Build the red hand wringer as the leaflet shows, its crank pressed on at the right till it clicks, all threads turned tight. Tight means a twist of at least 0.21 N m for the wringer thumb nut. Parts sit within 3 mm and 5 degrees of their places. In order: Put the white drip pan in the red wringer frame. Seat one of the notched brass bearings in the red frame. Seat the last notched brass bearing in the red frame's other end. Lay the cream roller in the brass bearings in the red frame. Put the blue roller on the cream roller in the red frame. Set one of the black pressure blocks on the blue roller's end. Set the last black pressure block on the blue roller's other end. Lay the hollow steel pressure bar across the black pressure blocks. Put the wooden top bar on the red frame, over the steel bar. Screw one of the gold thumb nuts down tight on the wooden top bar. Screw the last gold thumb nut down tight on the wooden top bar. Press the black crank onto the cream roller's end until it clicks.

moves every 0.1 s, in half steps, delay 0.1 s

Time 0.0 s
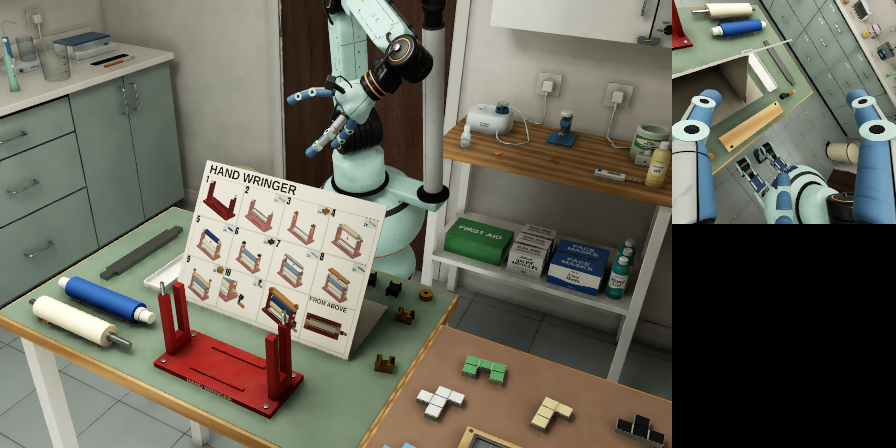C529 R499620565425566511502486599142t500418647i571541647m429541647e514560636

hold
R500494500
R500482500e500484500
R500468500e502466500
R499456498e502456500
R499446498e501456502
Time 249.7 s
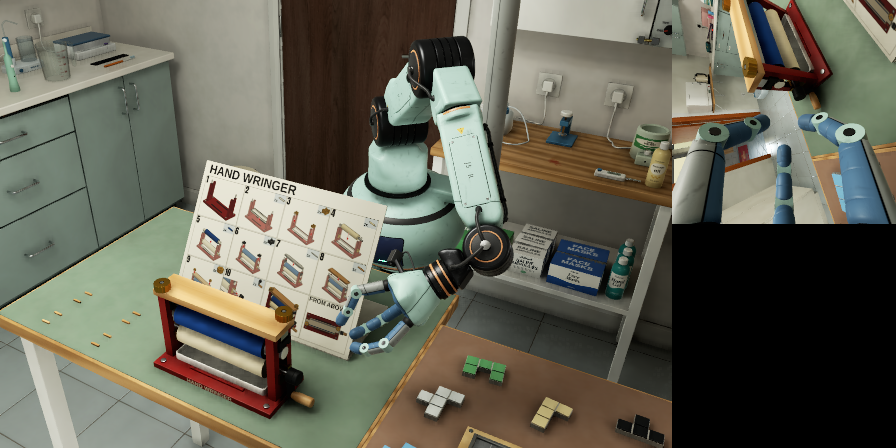C529 R519661449418555487557580480037t500474646i523513647m477514646e556574525

hold
hold
hold
hold
hold
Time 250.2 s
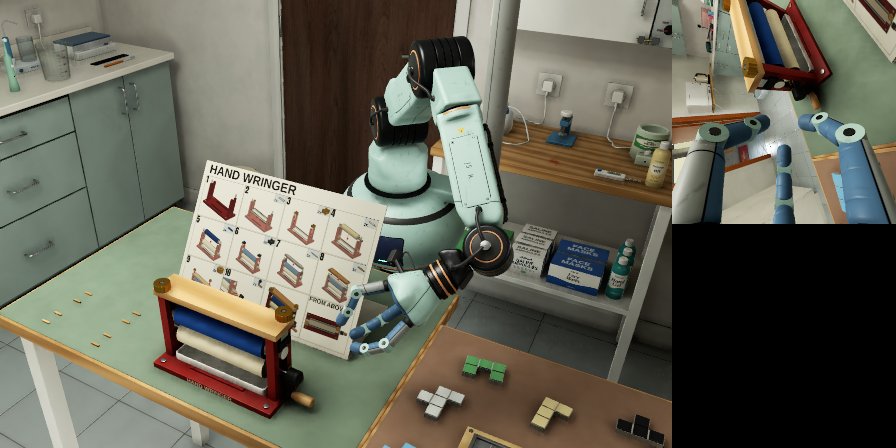C529 R519661449418555487557580480037t500474646i523513647m477514646e556574525

hold
hold
hold
hold
hold
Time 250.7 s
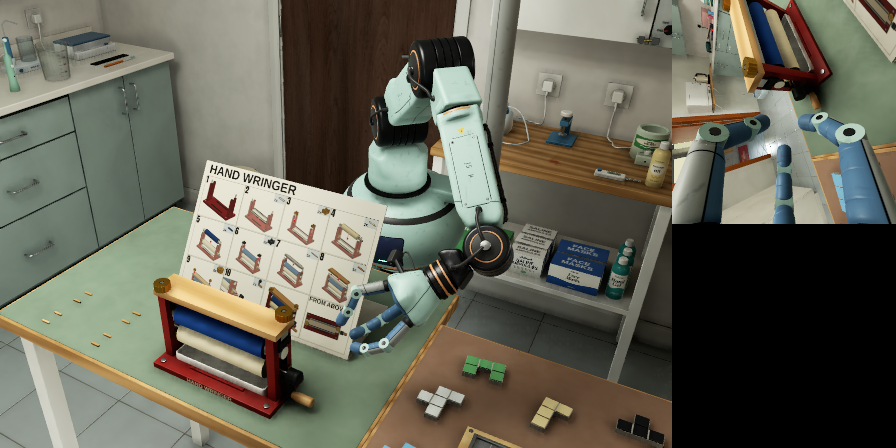C529 R519661449418555487557580480037t500474646i523513647m477514646e556574525

done
